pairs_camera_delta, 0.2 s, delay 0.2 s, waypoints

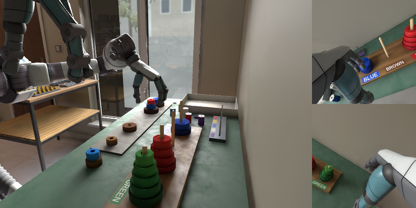R -174 -59 312, 1 96 29, 94 9 -32, 119, tips 21 -14 152, 30 130 154, 6 130 155. L -30 -17 866, 1 96 29, -97 -6 24, 74, tips 22 -11 153, 30 -105 154, 6 -105 155. Base. Camera 1246, -1 -96 -29

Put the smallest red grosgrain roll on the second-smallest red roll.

R: position x=+0 y=-1 z=+0 thumb thumb_x=+0 thumb_y=+0 thumb_z=+0 | L: position x=+0 y=-20 z=+110 rotation rx=+0.2 ry=-3.9 rz=-1.4 grip=+1 thumb thumb_x=+0 thumb_y=+0 thumb_z=+0 index index_x=+0 index_y=+0 index_z=+0 middle middle_x=+0 middle_y=+0 middle_z=+0 | base forward=+0 left=+0 turn_left=+0.0
